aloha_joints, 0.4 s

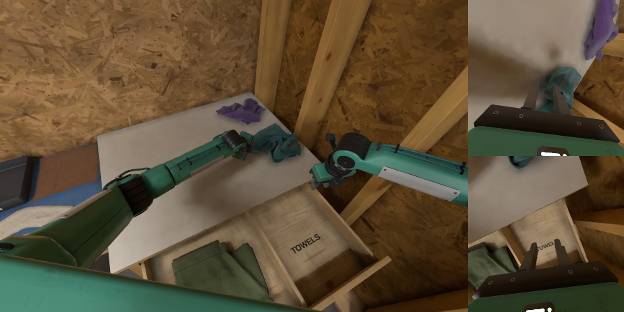R joints 70 49 -88 110 65 -75 44, 555 -213 279, 16 5 -99, 35 -94 1, 35. L joints 48 14 -61 64 30 -45 117, 783 38 177, 61 -27 -74, 69 -28 67, 30. Torso joints 788. Base. Head 9 49. Camera 134 10 867, 65 10 -76, 15 -99 0
[0.834, 0.240, -1.069, 1.120, 0.520, -0.793, 2.042, 0.28, 1.218, 0.854, -1.539, 1.927, 1.143, -1.315, 0.762, 0.32, 0.788, 0.000, 0.000, 0.000, 0.150, 0.852]

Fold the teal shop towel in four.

[0.844, 0.196, -1.069, 1.019, 0.532, -0.742, 2.007, 0.28, 1.218, 0.854, -1.539, 1.928, 1.142, -1.315, 0.762, 0.33, 0.788, 0.000, 0.000, 0.000, 0.148, 0.852]
